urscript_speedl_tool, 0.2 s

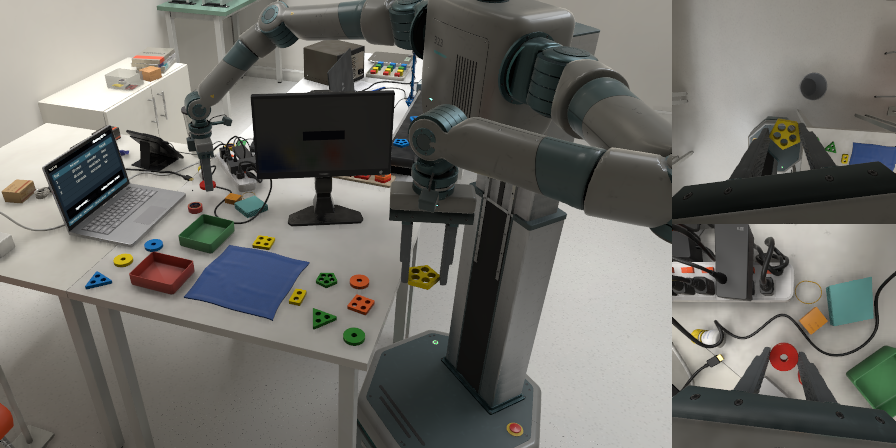R -406 914 1648, 0 100 0, 32 0 -95, 50. L 150 613 788, 0 100 0, -100 0 10, 53. Base. Camera 970, 0 54 84, 100 0 0

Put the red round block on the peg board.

speedl(in_tool([-0.032, 0.006, -0.231, 0.01, -0.02, -0.10]), a=5) # right
rq_move(175) # right
speedl(in_tool([0.000, 0.000, 0.000, 0.00, 0.00, 0.00]), a=5) # left
rq_move(170) # left
set_base([0.000, 0.000, 0.00])
